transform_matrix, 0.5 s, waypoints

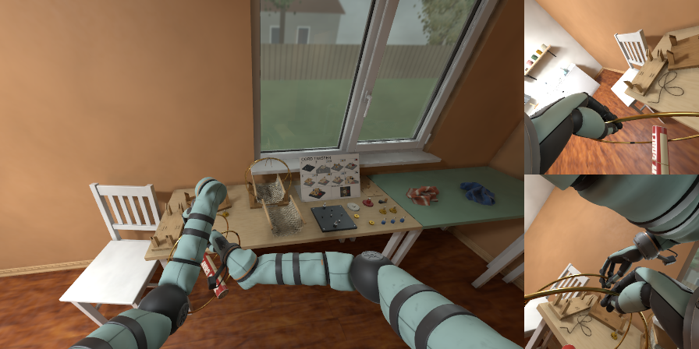R 475 186 1056, 33 59 -74, 72 35 60, 0, tips 11 48 99, 17 35 102, 3 37 104. L 549 237 1063, 3 -6 -100, -11 -99 6, 0, tips 10 -43 102, 18 -40 104, 3 -44 106. Base. Head 0 32. Camera 87 1 1580, 84 0 -54, 0 -100 0
right matrix: -0.609 0.722 0.330 0.475 0.731 0.348 0.587 0.186 0.309 0.598 -0.739 1.056; gripper: 0.000; thumb: 0.011 0.048 0.099; index: 0.017 0.035 0.102; middle: 0.003 0.037 0.104
left matrix: 0.993 -0.110 0.031 0.549 -0.108 -0.992 -0.060 0.237 0.037 0.056 -0.998 1.063; gripper: 0.000; thumb: 0.010 -0.043 0.102; index: 0.018 -0.040 0.104; middle: 0.003 -0.044 0.106
base: 0.000 0.000 0.000
head: 0.000 0.559

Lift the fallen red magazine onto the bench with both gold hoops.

right matrix: -0.609 0.722 0.330 0.475 0.731 0.348 0.587 0.186 0.309 0.598 -0.740 1.056; thumb: 0.016 0.060 0.092; index: 0.016 0.025 0.097; middle: 0.004 0.031 0.100
left matrix: 0.993 -0.110 0.032 0.549 -0.108 -0.992 -0.059 0.236 0.038 0.056 -0.998 1.064; thumb: 0.010 -0.053 0.098; index: 0.017 -0.035 0.102; middle: 0.004 -0.037 0.103
head: 0.002 0.561
